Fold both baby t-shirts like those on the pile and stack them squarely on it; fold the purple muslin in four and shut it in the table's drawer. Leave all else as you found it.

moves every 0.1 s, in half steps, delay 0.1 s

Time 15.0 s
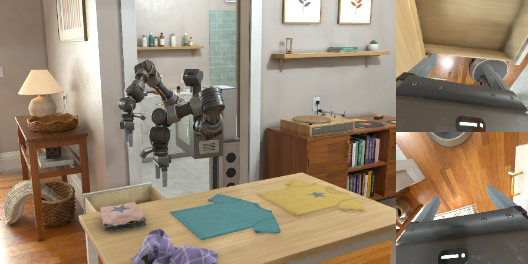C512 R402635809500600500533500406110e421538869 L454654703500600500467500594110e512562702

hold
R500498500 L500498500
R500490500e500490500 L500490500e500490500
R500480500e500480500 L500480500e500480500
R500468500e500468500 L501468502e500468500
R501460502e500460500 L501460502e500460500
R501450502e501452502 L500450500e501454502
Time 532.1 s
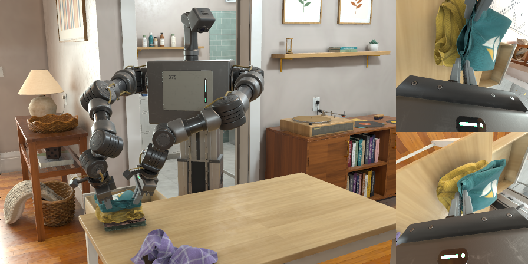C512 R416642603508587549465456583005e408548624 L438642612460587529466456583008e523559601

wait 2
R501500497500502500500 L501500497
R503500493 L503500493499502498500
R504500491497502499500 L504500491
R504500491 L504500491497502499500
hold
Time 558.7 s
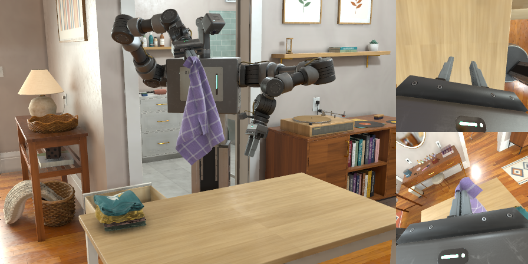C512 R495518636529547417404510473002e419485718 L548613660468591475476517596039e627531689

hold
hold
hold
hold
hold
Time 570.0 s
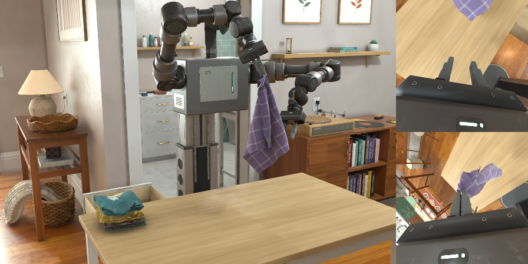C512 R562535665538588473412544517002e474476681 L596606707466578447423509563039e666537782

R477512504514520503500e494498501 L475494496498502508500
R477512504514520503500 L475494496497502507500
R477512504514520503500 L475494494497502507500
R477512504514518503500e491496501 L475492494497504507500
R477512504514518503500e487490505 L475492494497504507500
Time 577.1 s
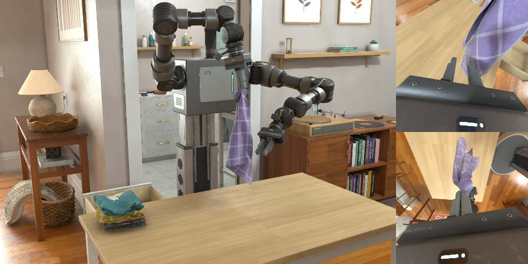C512 R542546669520598495439516577002e466477679 L561615670445557439426500567027e647558750

hold
hold
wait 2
L489504490
L478506478
L471508471
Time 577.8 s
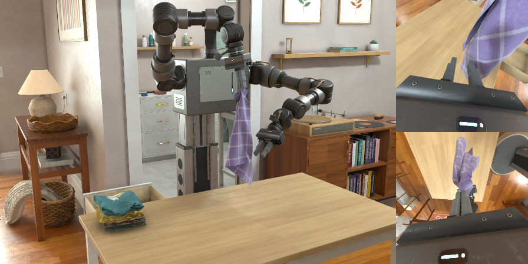C512 R543546669520598495439516577002e466477679 L559615668445557439426500567027e645560748

L471508471500498500500
L472508472
L474506476e473500474
L484504484
hold
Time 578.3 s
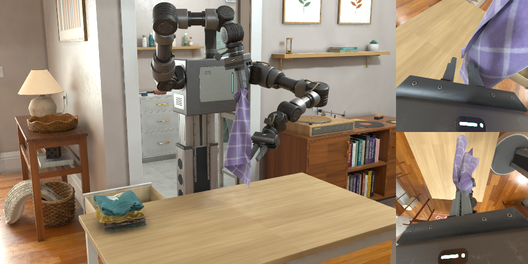C512 R543546669520598495439516577002e466477679 L552617661445557439425500566027e638562741

hold
hold
hold
hold
hold
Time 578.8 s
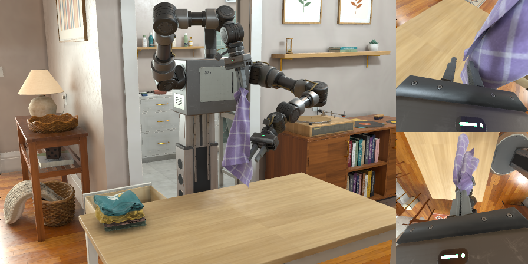C512 R543546669520598495439516577002e466477679 L551618660446557439425500566027e637561740

hold
hold
hold
hold
hold
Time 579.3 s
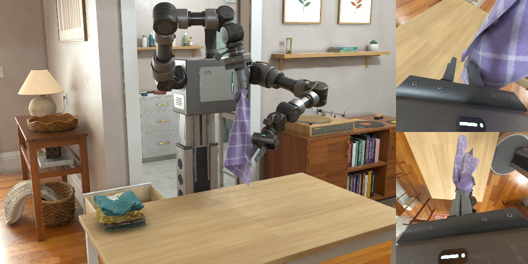C512 R543546669520598495439516577002e466477679 L551618660446557439425500566027e637561740

hold
hold
hold
hold
hold
L491498493
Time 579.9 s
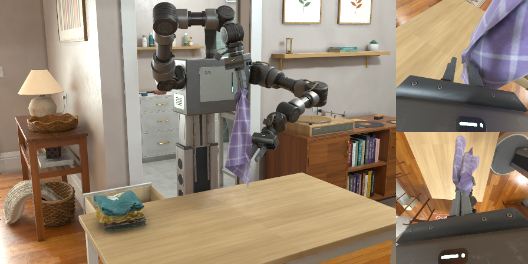C512 R543546669520598495439516577002e466477679 L551618660446557439425500566027e637561740

L483498487
L478498483502502499500
L481498483
hold
L496498498
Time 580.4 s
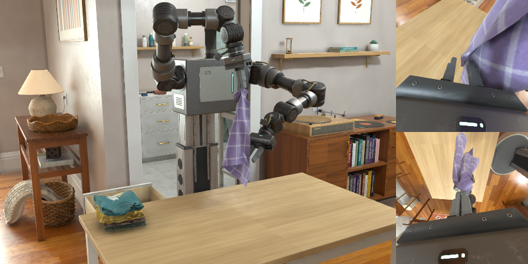C512 R542546669520598495439516577002e466477679 L548617656445558439426500567027e634561737

hold
hold
L500500500
hold
hold
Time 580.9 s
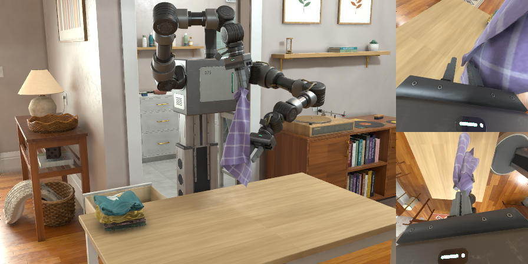C512 R543546669520598495439516577002e466477679 L548617656445558439426500567027e633561737

hold
hold
hold
hold
hold
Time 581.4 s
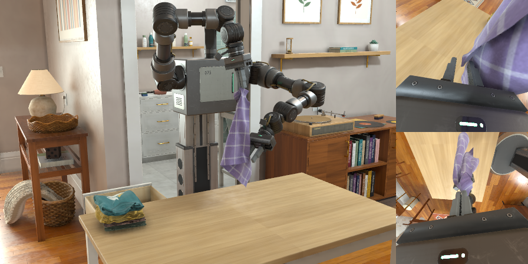C512 R543546669520598495439516577002e466477679 L548617656445558439426500567027e633561737

hold
hold
hold
L493500492
L485500486
L480498482
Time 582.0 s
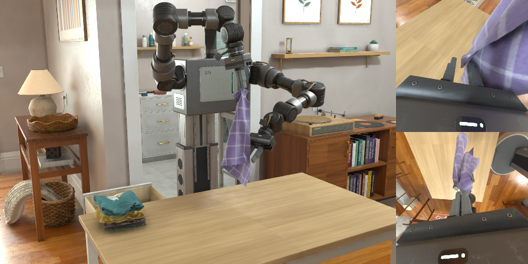C512 R543546669520598495439516577002e466477679 L547617656445558439426500567027e633561736

L483498482498498501500
hold
L496500498
L500500500
L500500500
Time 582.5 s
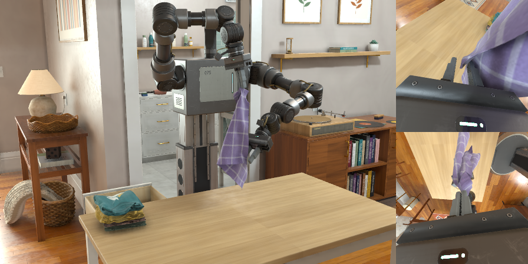C512 R543546669520598495439516577002e466477679 L544617653445557439425500566027e629562734

hold
hold
hold
hold
hold
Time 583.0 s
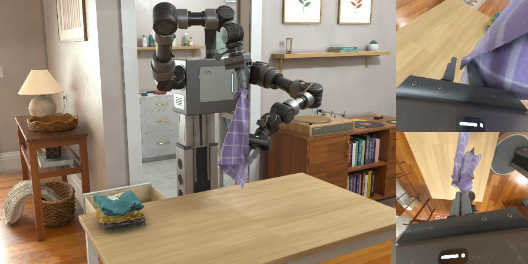C512 R542546669520598495439516577002e466477679 L544617653445557439425500566027e629562734

hold
hold
hold
hold
hold
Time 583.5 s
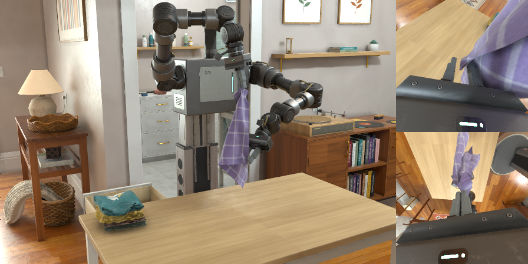C512 R543546669520598495439516577002e466477679 L544617653445557439425500566027e629562734

hold
hold
L500500500500500500473
hold
hold
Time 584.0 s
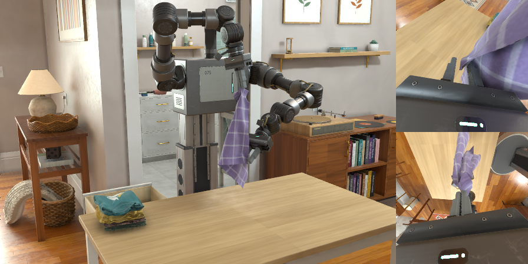C512 R543546669520598495439516577002e466477679 L544617653445557439425500566027e629562734

hold
hold
hold
hold
hold
